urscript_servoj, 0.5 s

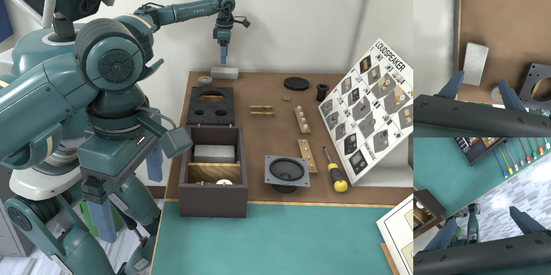R joints 123 63 -89 103 -66 115 -133, 382 -313 309, 0 0 -100, 0 -100 0, 110. L joints 98 118 -90 81 -94 96 -22, 151 707 98, 1 -1 -100, 26 -96 2, 72. Torso joints 319. Base. Camera 606 -600 656, -31 76 -57, 93 38 0
servoj([2.1516, 1.0917, -1.5540, 1.8051, -1.1537, 2.0121, -2.3294]) # right
rq_move(0) # right
servoj([1.7166, 2.0565, -1.5740, 1.4090, -1.6417, 1.6842, -0.3847]) # left
rq_move(88) # left
set_torso([0.319])
set_base([0.000, 0.000, 0.0000])

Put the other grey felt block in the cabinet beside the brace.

servoj([2.1509, 1.0919, -1.5546, 1.8058, -1.1545, 2.0109, -2.3298]) # right
servoj([1.7244, 2.0267, -1.5824, 1.3071, -1.6644, 1.6649, -0.4671]) # left
set_base([0.000, 0.000, 0.0001])
